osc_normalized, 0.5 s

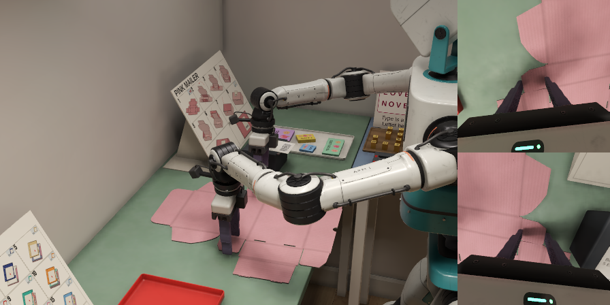R 537 -176 21, 0 14 -99, -1 -99 -14, 61. L 541 126 22, 0 -15 -99, -1 -99 15, 61. Base. Camera 155 1489 969, 25 -86 -44, -96 -27 -1

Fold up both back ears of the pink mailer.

[0.003, 0.061, 0.237, 0.402, -0.006, -0.004, 0.06, 0.006, -0.058, 0.238, -0.401, 0.012, -0.004, 0.07, 0.000, 0.000, 0.000]
